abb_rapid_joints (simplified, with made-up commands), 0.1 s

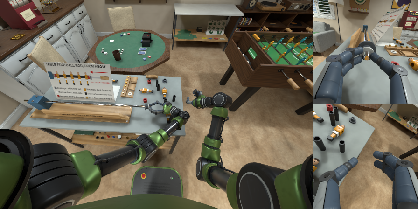R joints 12 8 118 46 -104 42, 612 -208 936, 80 16 -57, 44 -81 39, 33, tips 0 -26 145, 12 24 146, -12 25 146. L joints -43 29 48 -89 -93 -167, 549 72 865, 1 100 -1, 100 -1 0, 15, tips 0 18 146, 12 -14 147, -12 -14 146. Torso joints 548. Base. Camera 106 2 1543, 57 4 -82, 6 -100 0
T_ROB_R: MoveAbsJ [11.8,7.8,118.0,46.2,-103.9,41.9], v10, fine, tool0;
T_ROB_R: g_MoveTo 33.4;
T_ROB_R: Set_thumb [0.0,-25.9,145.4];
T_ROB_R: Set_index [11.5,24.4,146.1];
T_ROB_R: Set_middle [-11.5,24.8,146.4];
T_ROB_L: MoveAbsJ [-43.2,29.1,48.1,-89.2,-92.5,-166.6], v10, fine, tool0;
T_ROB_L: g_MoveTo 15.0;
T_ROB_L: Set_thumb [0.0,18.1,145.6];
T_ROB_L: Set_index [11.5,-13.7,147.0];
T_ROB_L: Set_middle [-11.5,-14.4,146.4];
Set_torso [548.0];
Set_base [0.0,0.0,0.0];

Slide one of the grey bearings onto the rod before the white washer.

T_ROB_R: MoveAbsJ [11.8,7.7,118.0,46.2,-103.9,41.9], v10, fine, tool0;
T_ROB_R: g_MoveTo 33.1;
T_ROB_R: Set_thumb [0.0,-26.0,145.3];
T_ROB_R: Set_index [11.5,24.5,146.1];
T_ROB_R: Set_middle [-11.5,24.5,146.4];
T_ROB_L: MoveAbsJ [-42.7,27.9,49.8,-89.4,-92.2,-167.3], v80, fine, tool0;
T_ROB_L: g_MoveTo 0.0;
T_ROB_L: Set_thumb [0.0,8.0,142.2];
T_ROB_L: Set_index [11.5,-5.9,144.2];
T_ROB_L: Set_middle [-11.5,-8.0,144.1];
Set_base [-0.1,0.0,0.0];
